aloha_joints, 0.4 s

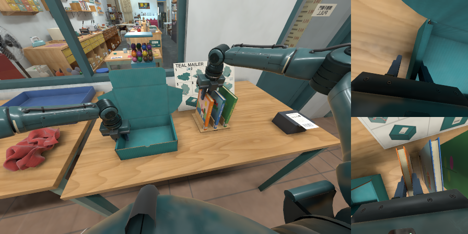R joints 108 42 -110 79 98 -75 36, 588 -266 177, 22 1 -98, 0 -100 -1, 15. L joints 93 33 -112 91 83 -67 59, 523 171 27, 15 5 -99, 0 -100 -5, 41. Torso joints 337. Base. Head -11 41. Camera 112 -17 492, 74 -15 -66, -20 -98 0
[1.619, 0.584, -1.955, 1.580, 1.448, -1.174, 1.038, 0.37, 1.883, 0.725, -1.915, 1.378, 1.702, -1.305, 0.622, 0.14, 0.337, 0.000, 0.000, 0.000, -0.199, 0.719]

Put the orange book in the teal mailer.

[1.613, 0.615, -1.956, 1.575, 1.451, -1.173, 0.998, 0.70, 1.882, 0.726, -1.916, 1.379, 1.700, -1.305, 0.623, 0.00, 0.336, 0.000, 0.000, 0.000, -0.198, 0.719]
